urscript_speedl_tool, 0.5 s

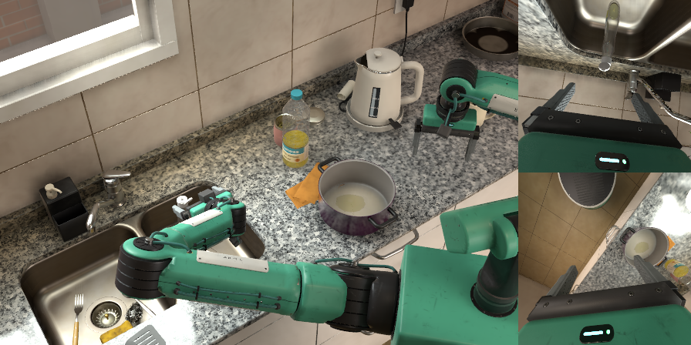R 394 1115 1116, 0 100 0, -98 0 20, 108. L -197 1343 1179, -48 50 72, -83 -1 -55, 109. Camera 2372, -2 72 69, 100 2 0

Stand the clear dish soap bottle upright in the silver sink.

speedl(in_tool([0.000, 0.000, 0.000, 0.00, 0.00, 0.00]), a=5) # right
rq_move(4) # right
speedl(in_tool([-0.001, 0.002, -0.003, 0.00, 0.00, 0.00]), a=5) # left
rq_move(3) # left
